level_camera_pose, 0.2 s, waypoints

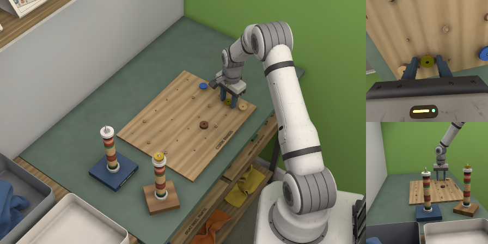R 174 1348 1268, -1 100 1, -69 -1 72, 41. Base. Camera 2175, 0 76 65, 100 0 0
R543837567499600501431499572041 B500500500

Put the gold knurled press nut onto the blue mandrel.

R543837567500600501431499572003
